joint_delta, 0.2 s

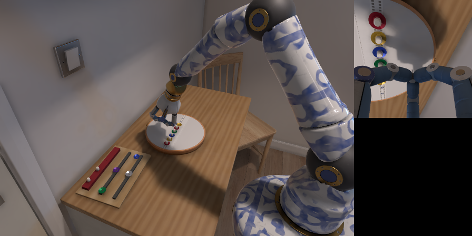R joints 16 35 0 102 1 21 -3, 600 -161 89, 35 -10 -93, 90 -22 37, 5, tips 0 -11 132, 9 5 131, -9 5 131. Torso joints 521. Base. Camera 204 462 626, 38 -72 -58, -88 -48 3

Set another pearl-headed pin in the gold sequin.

R545543498409499637490495t500507495i491495493m508495494 B500500500
